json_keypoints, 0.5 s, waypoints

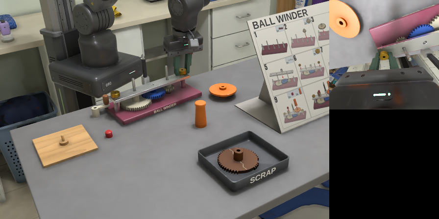R 502 -40 79, -19 11 -98, -50 -87 0, 25. Camera 1176 -895 543, -58 65 -48, 77 63 -7
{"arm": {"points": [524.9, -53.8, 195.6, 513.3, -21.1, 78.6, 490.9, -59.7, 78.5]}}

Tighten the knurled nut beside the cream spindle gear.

{"arm": {"points": [519.7, -60.0, 195.8, 510.6, -32.9, 78.9, 495.1, -45.7, 78.8]}}
